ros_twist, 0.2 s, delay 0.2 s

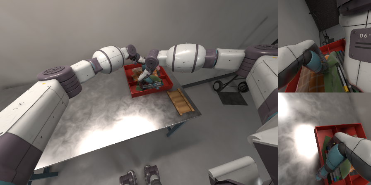R 607 -210 67, -31 -36 -88, 58 66 -47, 86, tips 21 -14 151, 21 130 153, 9 54 93. L 745 -254 81, -18 -16 -97, -14 98 -13, 0, tips 20 -48 151, 25 -66 153, 8 -56 79. Base. Head -14 54. Camera 163 -18 673, 56 -14 -81, -25 -97 0

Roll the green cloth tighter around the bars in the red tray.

right_twist: {linear: {x: -0.004, y: 0.004, z: -0.007}, angular: {x: 0.00, y: 0.00, z: 0.00}}
right_gripper: {position: 0.086}
right_thumb: {thumb_x: 0.000, thumb_y: 0.000, thumb_z: 0.000}
right_index: {index_x: 0.000, index_y: 0.000, index_z: 0.000}
right_middle: {middle_x: 0.000, middle_y: 0.000, middle_z: 0.000}
left_twist: {linear: {x: 0.000, y: 0.000, z: 0.000}, angular: {x: 0.00, y: 0.00, z: 0.00}}
left_gripper: {position: 0.000}
left_thumb: {thumb_x: 0.000, thumb_y: 0.000, thumb_z: 0.000}
left_index: {index_x: 0.000, index_y: 0.000, index_z: 0.000}
left_middle: {middle_x: 0.000, middle_y: 0.000, middle_z: 0.000}
cmd_vel: {linear: {x: 0.000, y: 0.000}, angular: {z: 0.00}}
head: {pan: 0.00, tilt: 0.00}
